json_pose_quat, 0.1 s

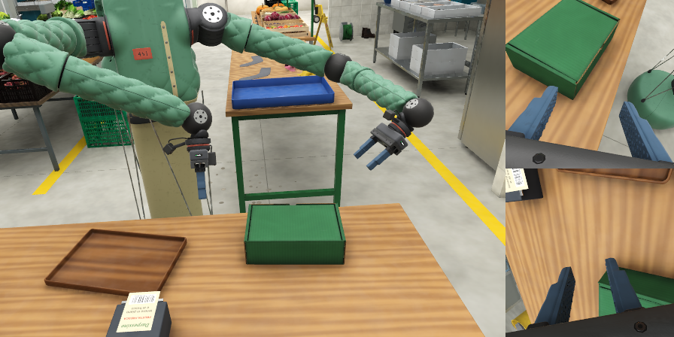R 762 3 213, 44 -14 -89, -87 17 -45, 36. L 786 510 211, -8 -79 -61, -100 10 0, 70. Base. Camera 1665 -151 778, -83 28 -48, 35 94 -6
{"right": {"position": [0.762, 0.003, 0.213], "rotation": [0.130, -0.613, 0.754, -0.196], "gripper": 0.036}, "left": {"position": [0.786, 0.510, 0.211], "rotation": [0.327, 0.604, -0.664, 0.295], "gripper": 0.070}, "base": [0.000, 0.000, 0.000]}

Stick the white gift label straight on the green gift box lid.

{"right": {"position": [0.789, -0.043, 0.208], "rotation": [0.155, -0.595, 0.754, -0.231], "gripper": 0.033}}
